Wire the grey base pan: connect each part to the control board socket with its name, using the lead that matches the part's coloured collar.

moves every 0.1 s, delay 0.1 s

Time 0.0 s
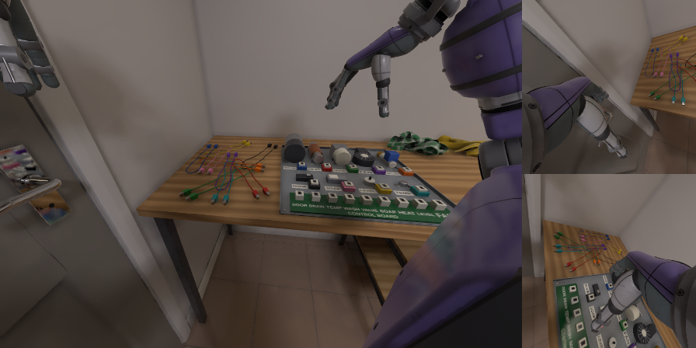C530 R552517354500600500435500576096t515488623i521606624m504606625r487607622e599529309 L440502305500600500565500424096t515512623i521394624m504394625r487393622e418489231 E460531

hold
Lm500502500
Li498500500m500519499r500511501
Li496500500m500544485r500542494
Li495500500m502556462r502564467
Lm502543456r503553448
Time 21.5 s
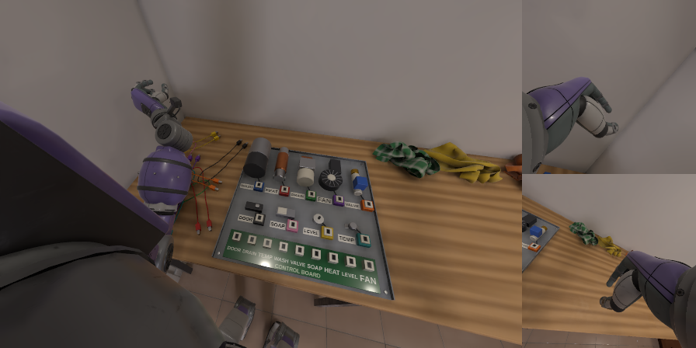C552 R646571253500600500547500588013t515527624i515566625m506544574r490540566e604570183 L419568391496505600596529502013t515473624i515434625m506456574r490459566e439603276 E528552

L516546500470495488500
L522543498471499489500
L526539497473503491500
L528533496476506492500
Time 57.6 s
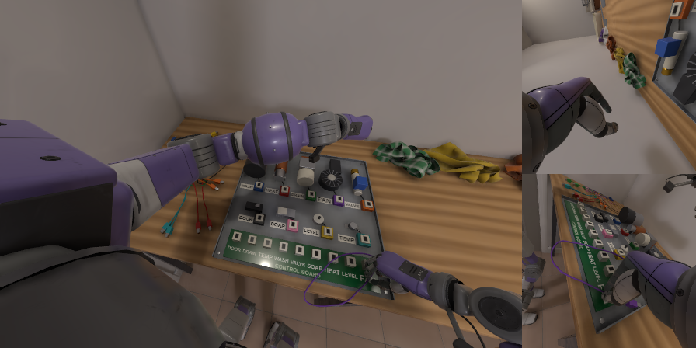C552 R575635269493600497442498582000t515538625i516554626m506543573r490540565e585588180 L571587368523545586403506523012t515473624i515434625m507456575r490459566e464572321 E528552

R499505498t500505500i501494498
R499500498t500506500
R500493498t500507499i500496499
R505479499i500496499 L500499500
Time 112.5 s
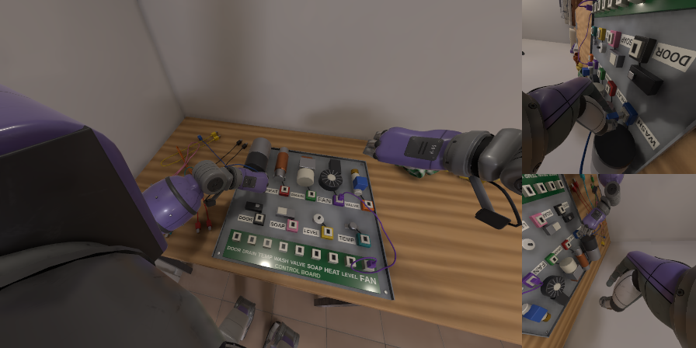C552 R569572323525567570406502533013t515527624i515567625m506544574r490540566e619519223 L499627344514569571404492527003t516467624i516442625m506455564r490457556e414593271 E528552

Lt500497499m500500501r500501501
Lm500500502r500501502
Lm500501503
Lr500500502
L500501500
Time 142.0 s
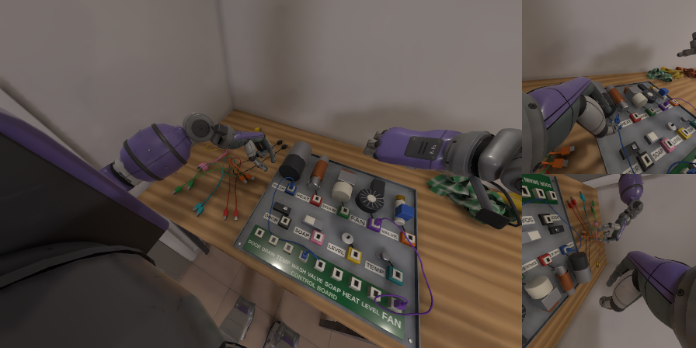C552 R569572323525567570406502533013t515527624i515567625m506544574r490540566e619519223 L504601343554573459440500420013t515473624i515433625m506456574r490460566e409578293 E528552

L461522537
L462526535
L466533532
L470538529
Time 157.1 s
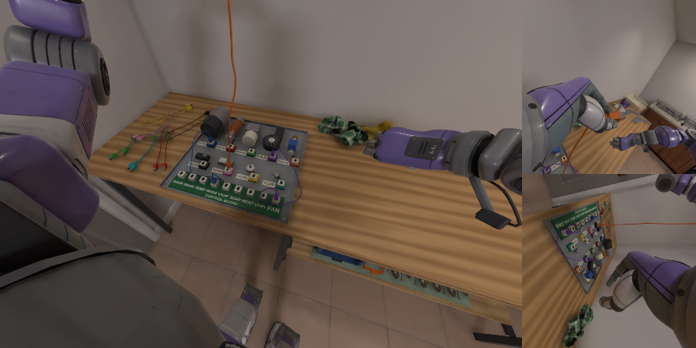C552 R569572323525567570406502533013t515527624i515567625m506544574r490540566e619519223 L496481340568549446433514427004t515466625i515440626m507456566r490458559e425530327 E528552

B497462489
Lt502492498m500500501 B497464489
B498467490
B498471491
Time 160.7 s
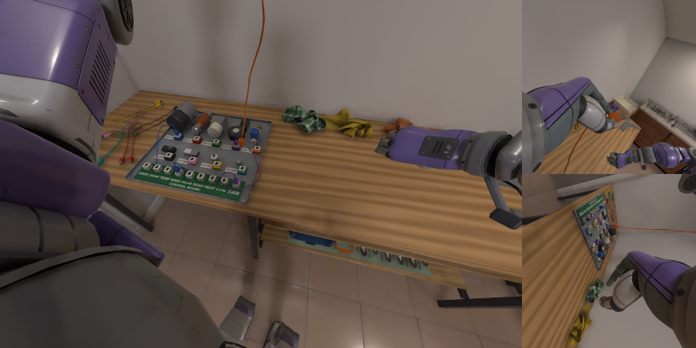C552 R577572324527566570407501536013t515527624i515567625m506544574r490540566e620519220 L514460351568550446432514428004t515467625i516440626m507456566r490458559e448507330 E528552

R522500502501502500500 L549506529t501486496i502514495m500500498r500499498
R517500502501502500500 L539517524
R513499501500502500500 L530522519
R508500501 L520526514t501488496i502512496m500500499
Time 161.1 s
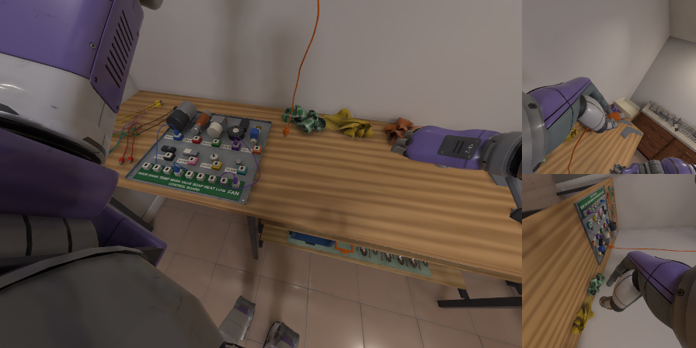C552 R586572325529566570408501538013t515527624i515567625m506544574r490540566e619518217 L534461362568550446432513428004t515466625i516441626m507455564r490457556e464498327 E528552

R505500501500501500500 L512525509t500491498i501508498
L505521504t500493498i501507498m500500501r500501501
R501500500 L500516501t500492498m500500502r500501502
L493517499t501492498m500501503
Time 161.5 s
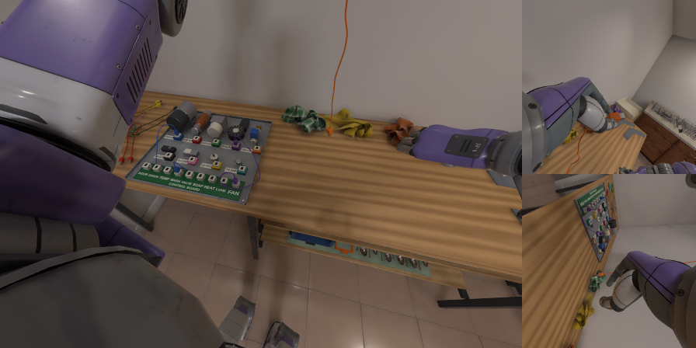C552 R589572325530566569408501540013t515527624i515567625m506544574r490540566e620518216 L540471366568550446433514427004t515467625i515440626m507455563r490457556e466506330 E528552

L486521499r500501502e479525507
L477529498
L470535497500500500500
L463543496502498503500i502509498
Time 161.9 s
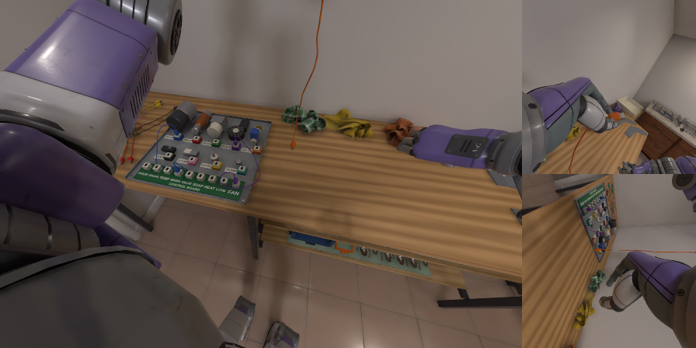C552 R589572325530566569408501540013t515527624i515567625m506544574r490540566e620518216 L535480366569550447433514427004t515467625i515440626m507456566r490458559e458517333 E528552

L460544495505496506500t501490497i502510497
L459546494508495508500t501489497i502511497m499499499r500499499
L458547494510494511500t501488496i501512496m500499498r500499498
L458546494511492513500t501487496i501513496
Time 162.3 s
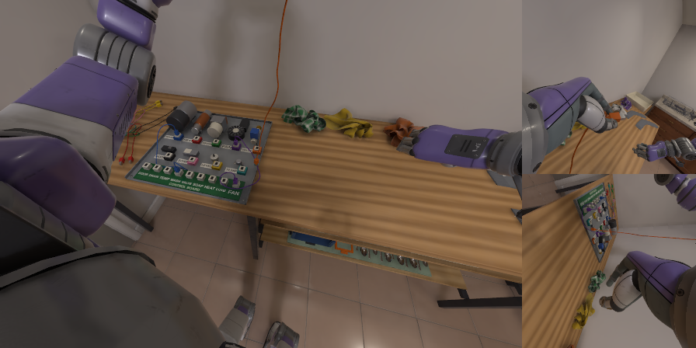C552 R589572325530566569408501540013t515527624i515567625m506544574r490540566e620518216 L519499364568557454437515424003t515466625i516440626m507456566r490458559e439533332 E528552

L459545495511491514500t502486496i502514495m500500498r500499498
L459545494512492516500e449507473
L460545494512492517500
L459546494512491518500
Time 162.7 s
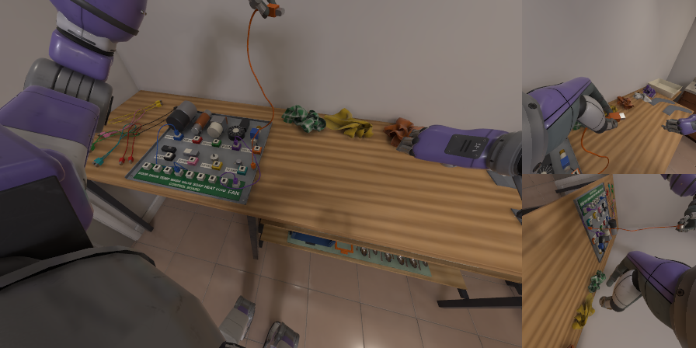C552 R589572325530566569408501540013t515527624i515567625m506544574r490540566e620518216 L501519362559576474443516419004t516467625i516441626m507455564r490457556e418540322 E528552

L460546495512491519500
L461546495512491521500
L462545495511492522500
L463546495511492522500t501488496i502511496m500499499
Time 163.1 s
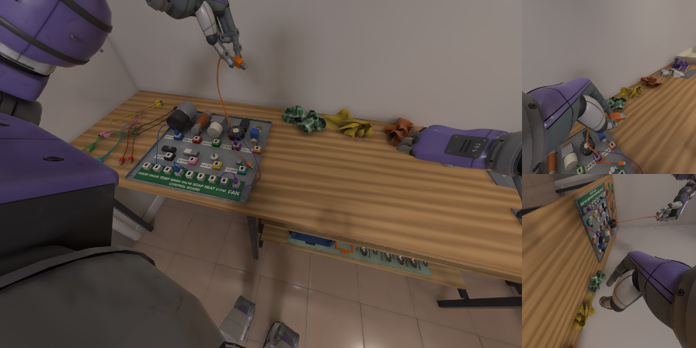C552 R589572325530566569408501540013t515527624i515567625m506544574r490540566e620518216 L484539361538592495450516415004t516467625i516441626m506455563r490457556e398535306 E528552

L463547496510491523500t501489497i501510497
L464548496510491524500t501492498i501507498m500500501
L465549497509491524500i501508498m500501502r500501502
L465551497508491525500t501491497i502510497
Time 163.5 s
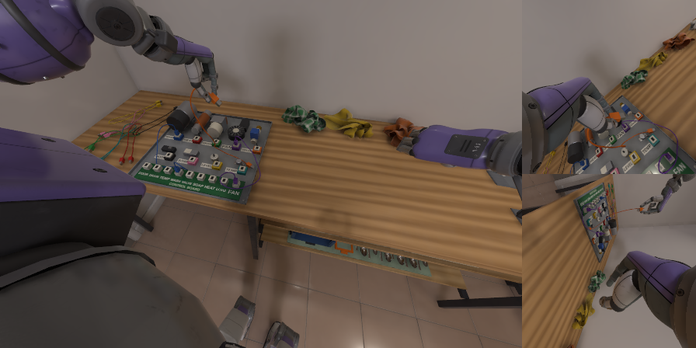C552 R589572325530566569408501540013t515527624i515567625m506544574r490540566e620518216 L467559360505599513456514411004t516466625i516440626m507455563r490457556e389519293 E528552

L466551497507491525500t501489497r500500501
L467550498506491525500t501488496i502512496m500500499r500500499
L467554498505491526500t501487496i501513495
L469556499503491525500t501486496i501514495m500499499r500500499
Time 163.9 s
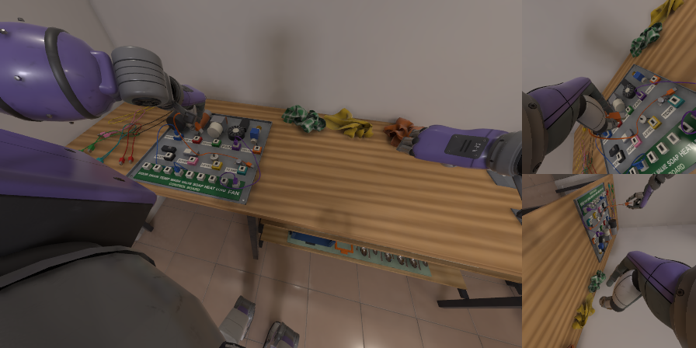C552 R589572325530566569408501540013t515527624i515567625m506544574r490540566e620518216 L451580359469593521463509407004t516466625i516440626m507456564r490457557e390521294 E528552

L471557500502491523500
L473558500502491521500
L476559499501493518500m500500499r500499499e515550506
L482552499501496511500e511535502
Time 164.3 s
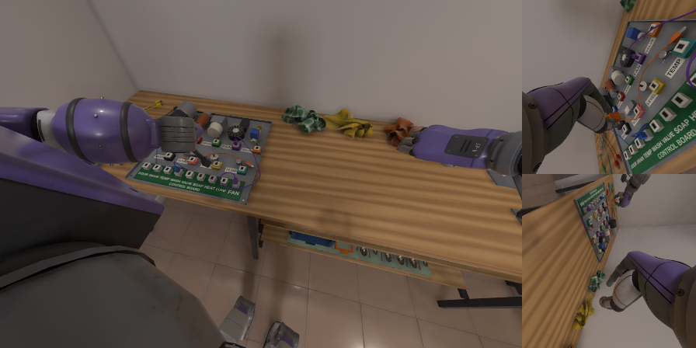C552 R589572325530566569408501540013t515527624i515567625m506544574r490540566e620518216 L438603358438576519473502404004t516466625i516441626m507455563r490457556e394541300 E528552

L488545500
L493537499
L497525500500500500500
L499514500t501488496i502512496
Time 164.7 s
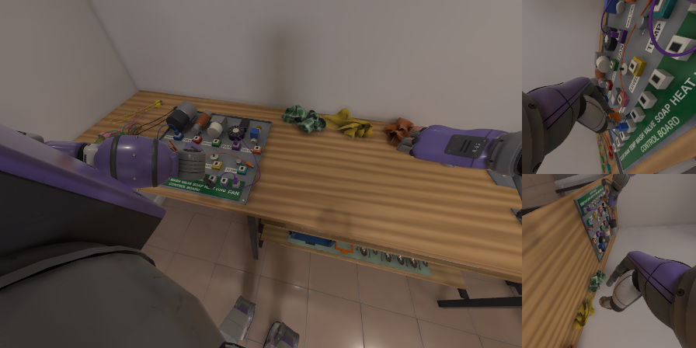C552 R589572325530566569408501540013t515527624i515567625m506544574r490540566e620518216 L432622358430570517477500403004t516466625i516441626m507455562r490457556e397553300 E528552

Lt500491498i501508498m500500501
Lt500493498i501507498m500501502r500501502
Lt501492498m500501503
Lr500501503
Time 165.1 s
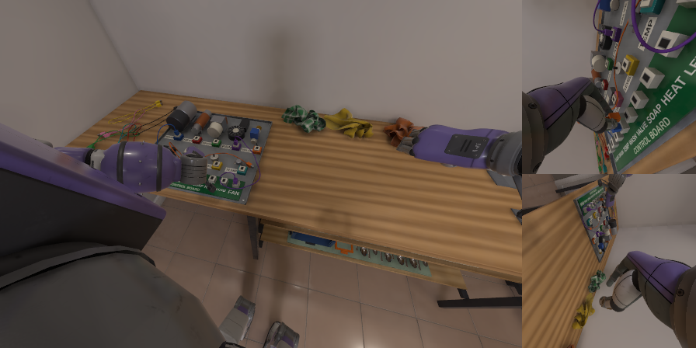C552 R589572325530566569408501540013t515527624i515567625m506544574r490540566e620518216 L431625358430570517477500403004t515466625i515440626m507455563r490457556e398555299 E528552

Lm500500502r500501502
L501500499500501501500
L502501499500503502500
L502502498500504502500
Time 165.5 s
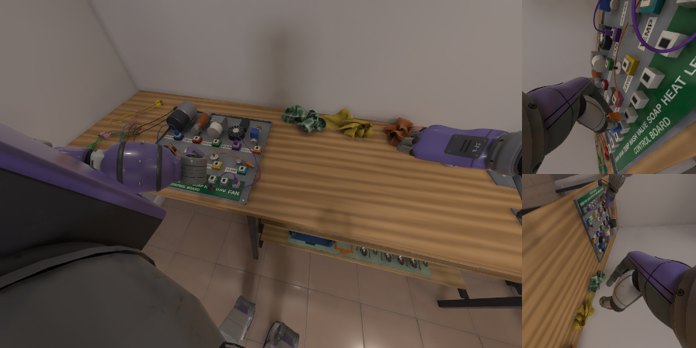C552 R589572325530566569408501540013t515527624i515567625m506544574r490540566e620518216 L431625358430569517476500403004t516467625i515440626m507456566r490458559e398555299 E528552

L501503499
L500504500
L500504500500499500500
L500503500
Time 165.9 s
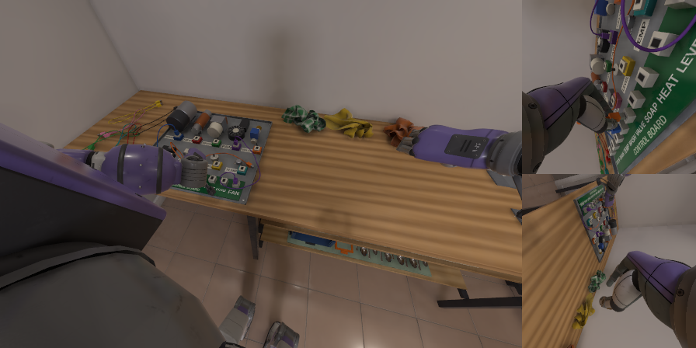C552 R589572325530566569408501540013t515527624i515567625m506544574r490540566e620518216 L432626358429568520473500404004t516467625i515440626m507456566r490458559e398556299 E528552

L500502500500499500500
Li502509498m500500501
L500501500t501491497i501510497
Lt502490497i502511496m500500499r500499499
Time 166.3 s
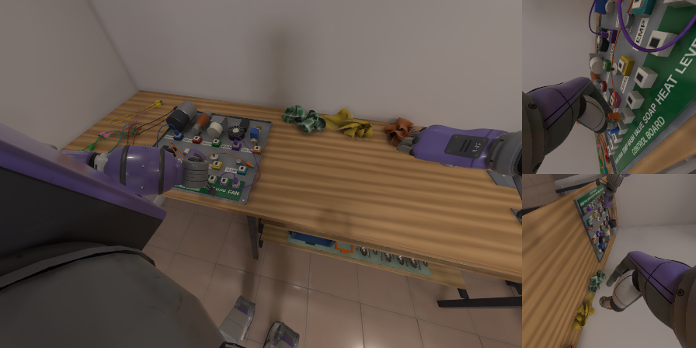C552 R589572325530566569408501540013t515527624i515567625m506544574r490540566e620518216 L432627358429568519474500403004t515466625i516440626m507456566r490458559e399557299 E528552

L500502500500499500500t502485496i503515495m500500498r500499498
L500503499500497500500t502483495i503517494m500500497
L500505499500495500500t502482494i503518494m500499498
L500506499500495500500i502519493m500499498r500500499
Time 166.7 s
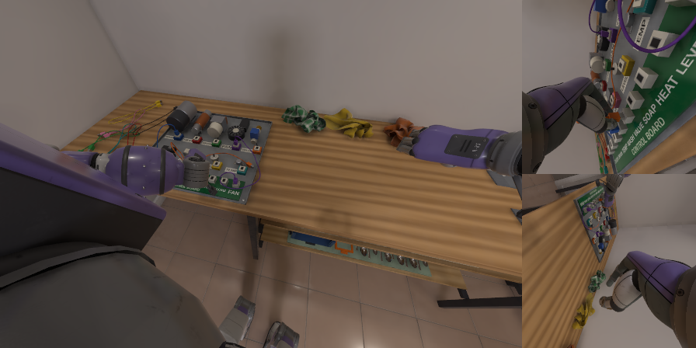C552 R589572325530566569408501540013t515527624i515567625m506544574r490540566e620518216 L432627358429568518476500403003t515466625i516440626m507456565r490457557e399558299 E528552

L499507498499496500500t503483494
L499508498
L499506498
hold
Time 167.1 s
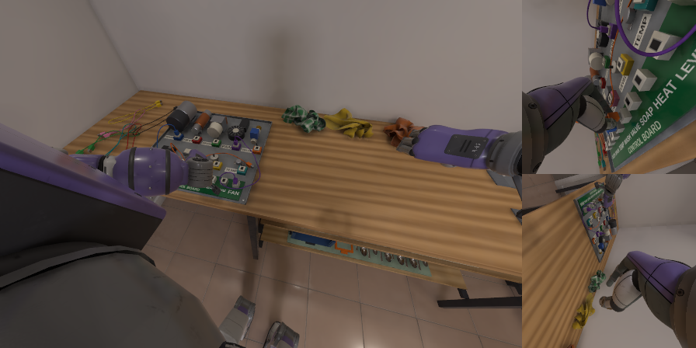C552 R589572325530566569408501540013t515527624i515567625m506544574r490540566e620518216 L432629358428568514481500402003t514465624i515440626m507455563r490457556e400560300 E528552

hold
hold
L499502499t506477491i505526489
L499500501t505481494i504521492
L499500501t501494498i501507498
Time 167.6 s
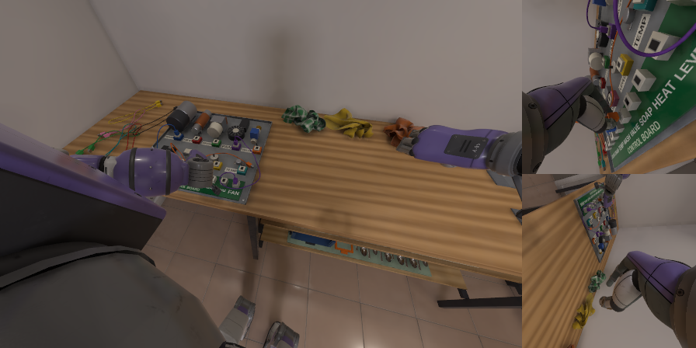C552 R589572325530566569408501540013t515527624i515567625m506544574r490540566e620518216 L432629357428568514481500402003t514465624i515440626m507455563r490457556e400560300 E528552

L500500500500500500500t499500500i500499500
Lt499501500i499498500
L499500500t499502500i499498500
Lt500502500i500498500
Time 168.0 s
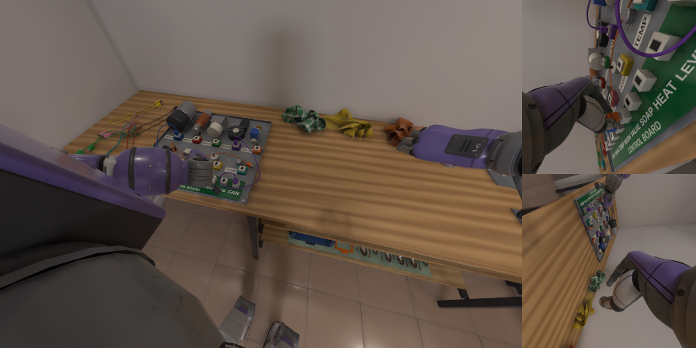C552 R589572325530566569408501540013t515527624i515567625m506544574r490540566e620518216 L432628357428568514481500402005t514466625i515438626m507455563r490457556e401560300 E528552

Lt500505499i499496499m500500502r500501501
Lt501504500i500498499m500499504r500501505
Lm500501506
Lt501501500i500501500m500503506r500501506
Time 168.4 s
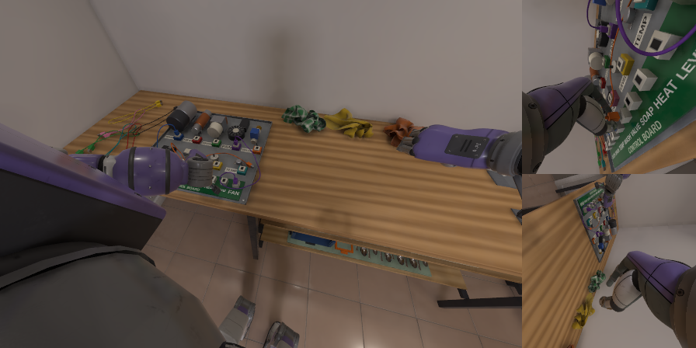C552 R589572325530566569408501540013t515527624i515567625m506544574r490540566e620518216 L432628358428568514481500402011t514470624i515434626m507455565r490458558e400560300 E528552

L500499500500501500500m499502506r500501505
L500495500500505500500m499500505r500501504
L499490500500508500500
L499490500500507500500r500500501
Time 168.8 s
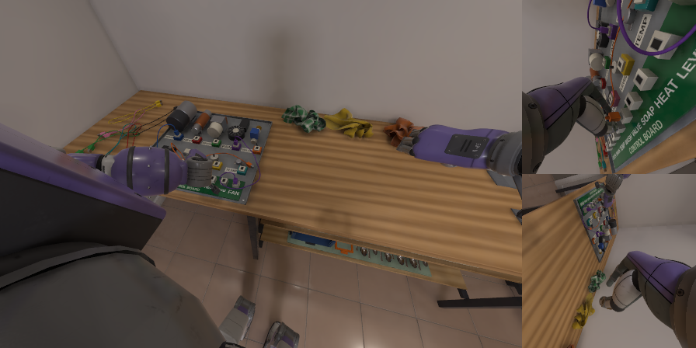C552 R589572325530566569408501540013t515527624i515567625m506544574r490540566e620518216 L432627358428568516479500402010t515471624i515435626m506457572r490460565e400559299 E528552

L499493499m500500501r500500501
L500496500
hold
hold
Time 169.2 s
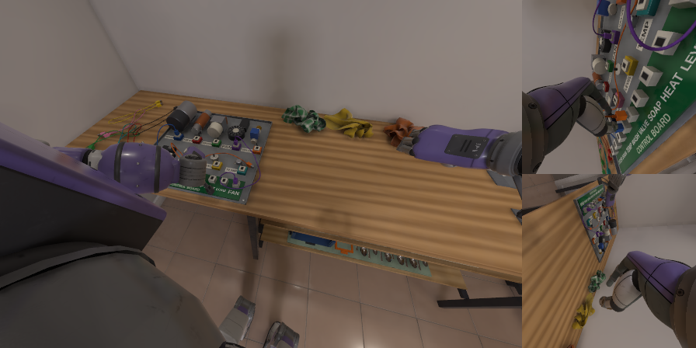C552 R589572325530566569408501540013t515527624i515567625m506544574r490540566e620518216 L432624358429568520472500404010t515471624i515435626m506456574r490460566e397554299 E528552

Lt500498500i500504500
Lt500495500i500506500
Li501506500
Lt500496500i501506500
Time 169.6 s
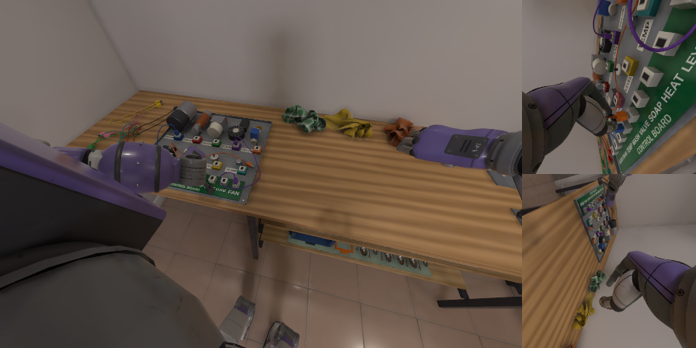C552 R589572325530566569408501540013t515527624i515567625m506544574r490540566e620518216 L432624358429568520473500404007t515469624i515438626m506457574r490460566e398555299 E528552

Lt500496500
Lt500496500
Lt501497499i501505498
Lt501490497i502512496m500500498r500500498
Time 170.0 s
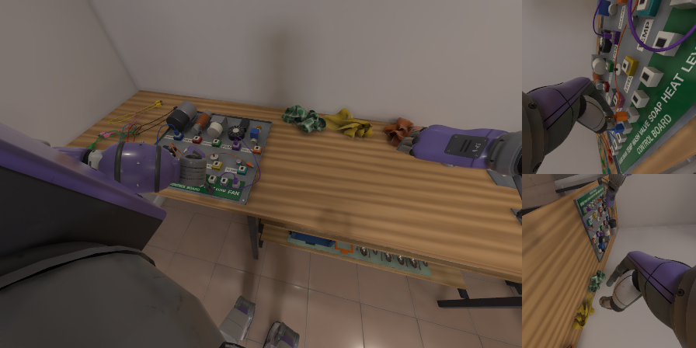C552 R589572325530566569408501540013t515527624i515567625m506544574r490540566e620518216 L432624358429568520473500404000t515464624i516443626m506456574r490460566e398555299 E528552

Lt500499500i499500500m500500501r500501500
L500503499t500498500i500502500m500500501
L500507498t500494498i501506498m500500499r500500499
L499510497t501493498i501508497m500500497r500500497
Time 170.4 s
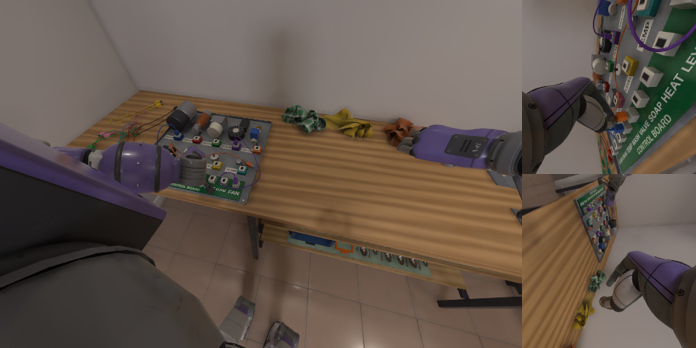C552 R589572325530566569408501540013t515527624i515567625m506544574r490540566e620518216 L432624358429568520473500404000t515463624i516445626m506457574r490460566e398555299 E528552

L499510497t502492498i502509497
L499512496t503493498m500500497r500500497
L499513496t503494499i501507498m500500497r500500497
L498512496t503496499i501506498m500500497
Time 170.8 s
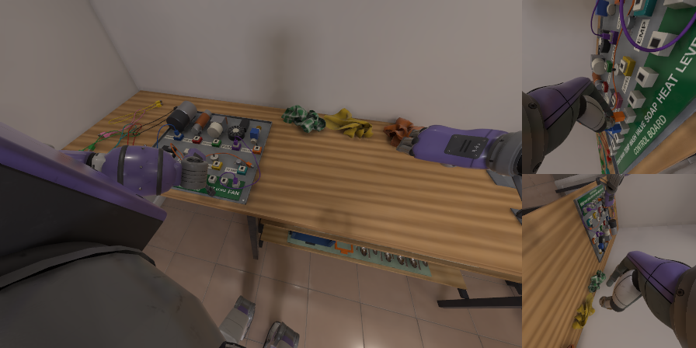C552 R589572325530566569408501540013t515527624i515567625m506544574r490540566e620518217 L432626358429567521473501404000t513461624i516445626m506456571r490460563e398556299 E528552

Lt503498499i501506498m500500497r500499498
Lt503499500i501505499
Lt502499500m500500501r500499500
L499507498i501505499r500500501
L499500500t501502500i500501499m500500502r500500503
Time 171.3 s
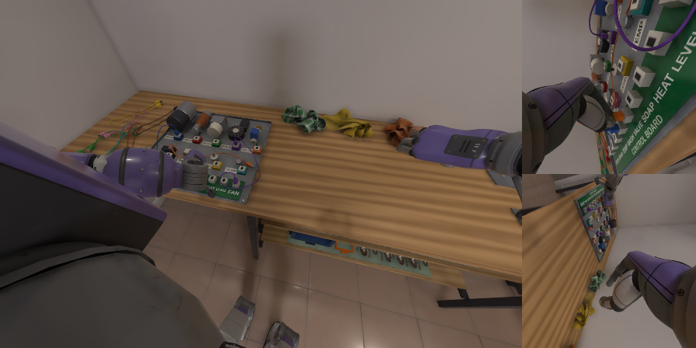C552 R589572325530566569408501540013t515527624i515567625m506544574r490540566e620518217 L432627357429567521473501404000t514461624i516444626m506456567r490459560e398557299 E528552

L499494502t501507500i500495499m500500502r500500504
L499493503t500511500i499491499m500500502r500500505
L500493502t500510501i499490500m500500502
L503493499i499493500m500500502
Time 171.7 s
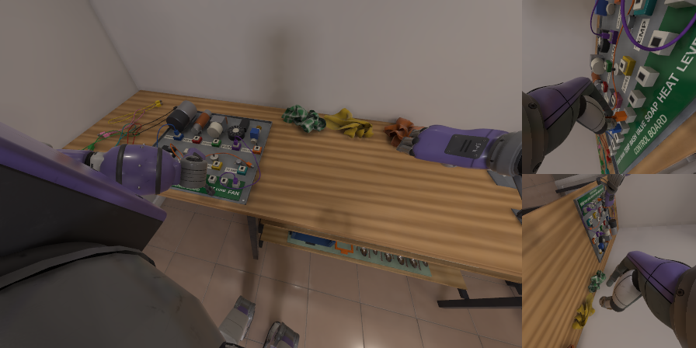C552 R589572325530566569408501540013t515527624i515567625m506544574r490540566e620518216 L432625358429568520473500404004t515467624i516440625m506456570r490459564e398555299 E528552

L506490498m500500502
L511482497m500500502
L516474496m500500502
L520465498499501498500
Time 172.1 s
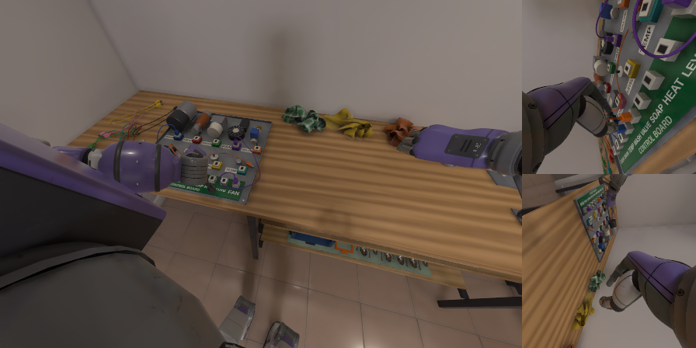C552 R589572325530566569408501540013t515527624i515567625m506544574r490540566e620518216 L434621357429568520473500404013t515473625i515434625m506456573r490459566e398554299 E528552

L521462502499502495500
L522464507497504486500
L522472511495507477500
L522481514493509472500
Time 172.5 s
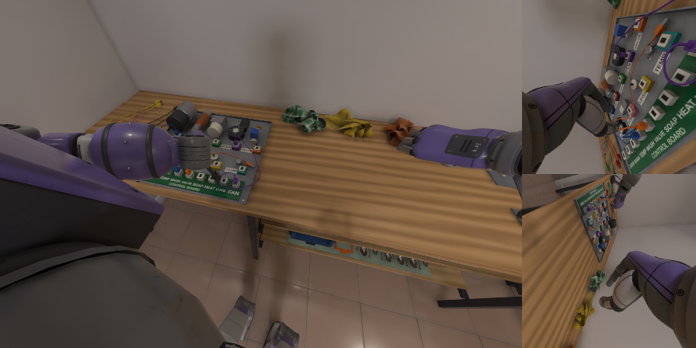C552 R589572325530566569408501540013t515527624i515567625m506544574r490540566e620518216 L443606358436574521470501405014t515473625i515433625m506456574r490459566e397549301 E528552

L521489515492509471500
L519495516491508471500
L518500517489507471500
L517504518488507472500
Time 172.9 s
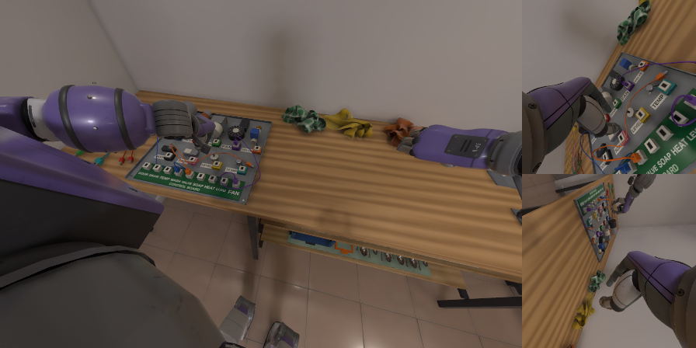C552 R589572325530566569408501540013t515527624i515567625m506544574r490540566e620518216 L453601363473595517459504409014t515473625i515433625m506456574r490459566e392534299 E528552

L516507518487507473500
L516510518487507474500
L516512520486506475500
L517516520485506475500
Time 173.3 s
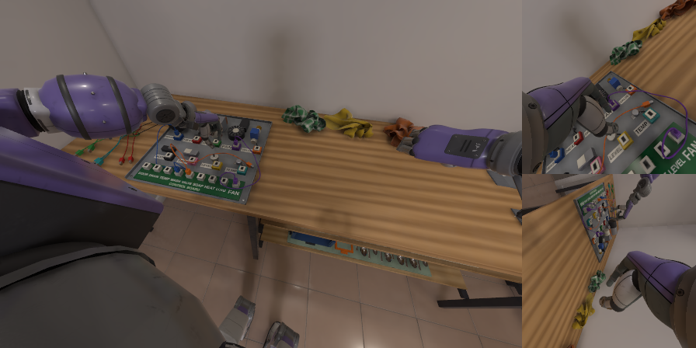C552 R589572325530566569408501540013t515527624i515567625m506544574r490540566e620518216 L462604370511599499452504413014t515473625i515433625m506456574r490459566e393536299 E528552

L518521520483507475500
L518526518484508478500
L518531516484508479500
L517534512487506484500
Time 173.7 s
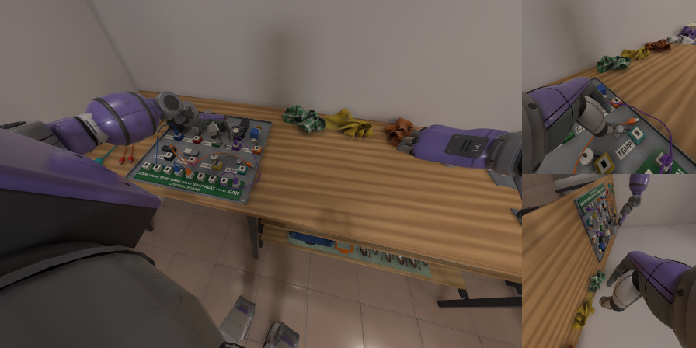C552 R589572325530566569408501540013t515527624i515567625m506544574r490540566e620518216 L471612377543587474444502417014t515473625i515433625m506456574r490459566e404556306 E528552

L516538509490504489500
L512536505495502495500
L507529501
L502518500500500501500
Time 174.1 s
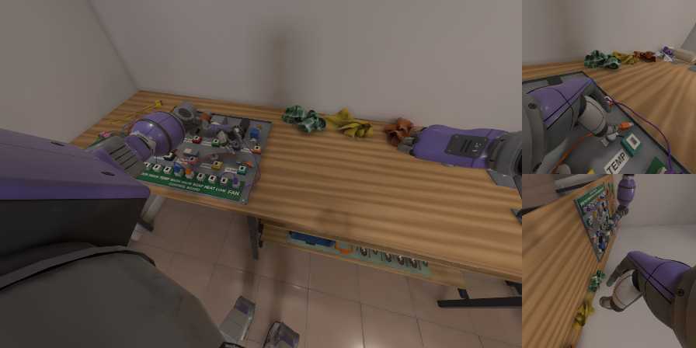C552 R589572325530566569408501540013t515527624i515567625m506544574r490540566e620518216 L478626380555572458439500421014t515473625i515433625m506456574r490459566e424570313 E528552

L500509499
L499503500
hold
hold
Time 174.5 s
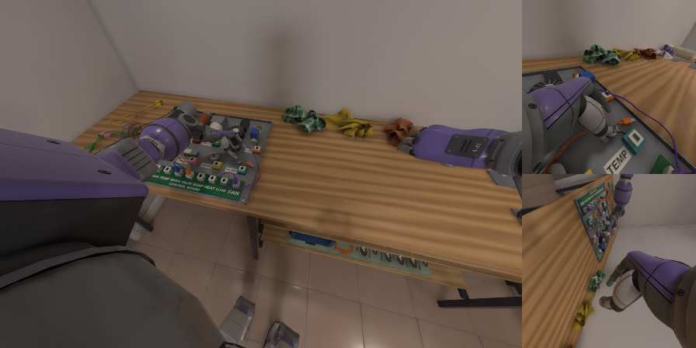C552 R589572325530566569408501540013t515527624i515567625m506544574r490540566e620518216 L478631380554573458439500421014t515473625i515433625m506456574r490459566e428572314 E528552

hold
L511505495500503500500
L522510490500506501500
L524514488500506501500
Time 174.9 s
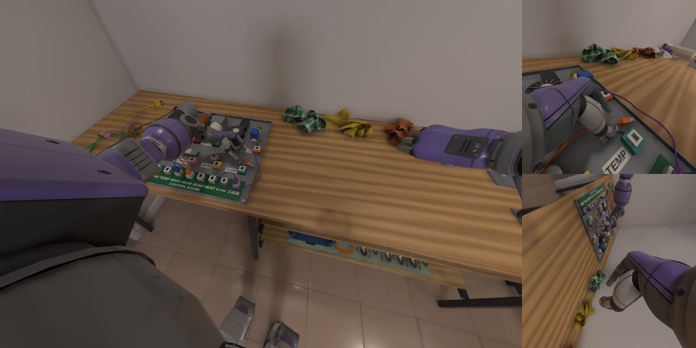C552 R589572325530566569408501540013t515527624i515567625m506544574r490540566e620518216 L481632379553573457437500423014t515473625i515433625m506456574r490459566e429572314 E528552

L517513490501504500500
L510513492
L505509495500501500500t500496500i500502500
L501505497t500495500i500504500
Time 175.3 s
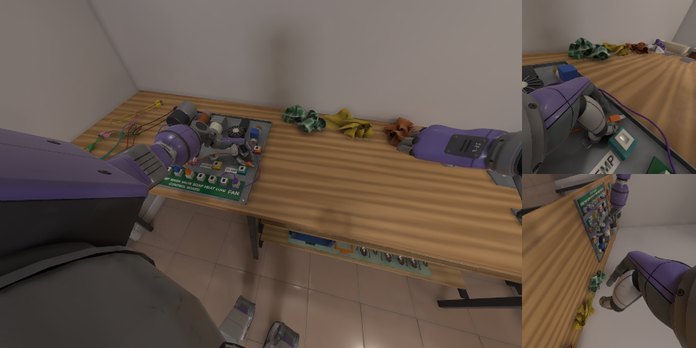C552 R589572325530566569408501540013t515527624i515567625m506544574r490540566e620518216 L487637375550573455433500426012t515471624i515433625m506456574r490459566e433575314 E528552

L499502497t500495500i500505500
Lt500495500i500505500
Lt499496500i500505500
Lt499496500i500505500
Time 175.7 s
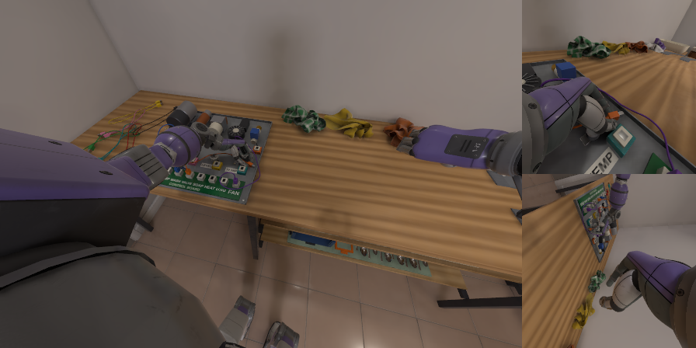C552 R589572325530566569408501540013t515527624i515567625m506544574r490540566e620518216 L487638374550573454432500426004t516466625i515438626m506456574r490459566e433576314 E528552

Lt499497499i500503499
Lt499492498i501508498m500500499r500500499
L500500499t500487496i502512496m500500497r500500497
L500498500t500486496i502513496
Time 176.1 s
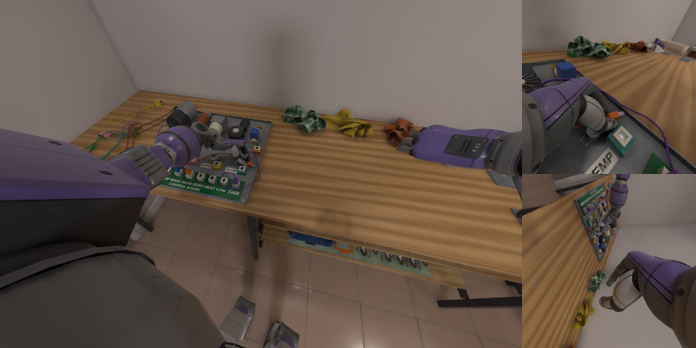C552 R589572325530566569408501540013t515527624i515567625m506544574r490540566e620518216 L487638374550573454432500426002t516465625i516440626m506456574r490459565e433576313 E528552

L499494500t500488496i502511496m500500497r500500497
L497489500t500492498i501507498m500500497r500500497
L494480498t500494498i501506498m500500497
L493471498501500500500m500500497r500500497
